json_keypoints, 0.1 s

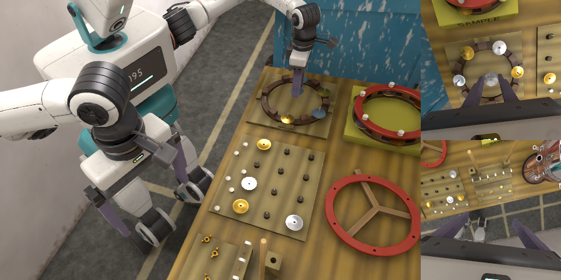R 470 -200 318, 0 0 -100, 0 -100 0, 128. L 366 440 78, 1 0 -100, 37 -93 1, 43. Base. Camera 782 -298 820, -50 41 -76, 72 69 -11
{"right": {"points": [470.1, -200.2, 438.0, 470.1, -126.0, 318.2, 469.9, -274.0, 317.9]}, "left": {"points": [364.9, 440.4, 198.1, 377.3, 411.0, 78.3, 354.3, 469.1, 77.9]}, "base": [0.0, 0.0, 0.000]}

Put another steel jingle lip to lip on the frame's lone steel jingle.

{"right": {"points": [470.0, -200.1, 438.1, 470.2, -126.0, 318.1, 469.9, -274.0, 318.0]}, "left": {"points": [344.2, 486.7, 199.1, 355.5, 459.4, 79.1, 333.6, 514.7, 79.2]}}
